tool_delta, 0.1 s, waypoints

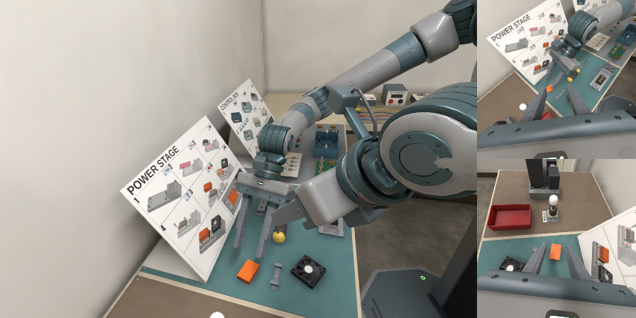R -23 471 383, -32 79 -52, -85 1 53, 50. L 63 294 308, -32 76 56, 86 0 50, 51. Camera 556, -5 51 86, 99 10 0

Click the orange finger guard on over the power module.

R504500519498500501500 L500501500500500500500
